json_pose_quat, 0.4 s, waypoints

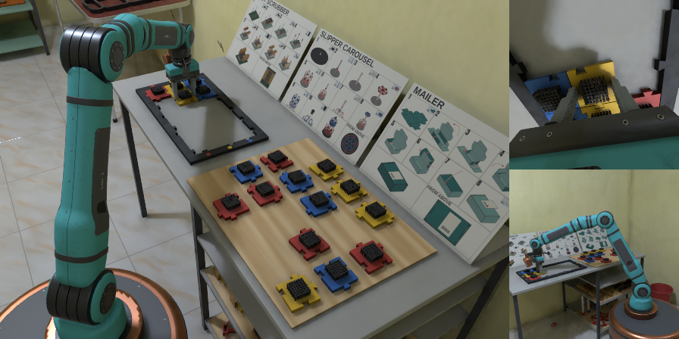R 707 472 30, 0 0 -100, -98 19 0, 58. Camera -84 -807 893, 52 58 -63, 76 -66 2
{"arm": {"position": [0.707, 0.472, 0.030], "rotation": [0.000, 0.637, -0.771, 0.000], "gripper": 0.058}}

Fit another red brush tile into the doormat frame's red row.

{"arm": {"position": [0.702, 0.423, 0.072], "rotation": [0.001, 0.637, -0.771, 0.000]}}
